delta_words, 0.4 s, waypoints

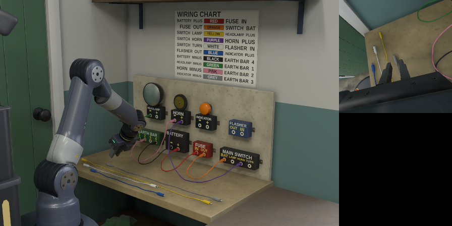R -235 588 1824, -46 77 45, 70 1 71, 22. Base. Camera 1432, 0 22 98, 100 0 0

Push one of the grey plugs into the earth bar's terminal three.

R left 21 down 49 away 16 ccw 5 B500500500
